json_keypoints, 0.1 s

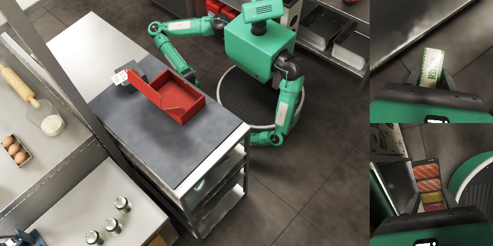R 394 -220 426, -1 0 -100, -100 0 1, 58. L 458 11 16, 30 -27 -92, -71 -70 -2, 54. Base. Camera 1108 805 2161, -27 -45 -85, -71 69 -14
{"right": {"points": [394.6, -219.4, 546.3, 432.8, -219.5, 426.0, 355.0, -219.9, 426.5]}, "left": {"points": [422.5, 43.6, 126.1, 431.9, -15.3, 15.6, 484.2, 36.7, 16.9]}, "base": [0.0, 0.0, 0.000]}

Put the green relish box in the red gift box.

{"right": {"points": [394.6, -219.3, 546.8, 430.3, -219.4, 426.6, 357.5, -219.8, 427.0]}, "left": {"points": [421.5, 43.5, 133.2, 432.3, -14.0, 22.7, 481.9, 35.2, 24.0]}}
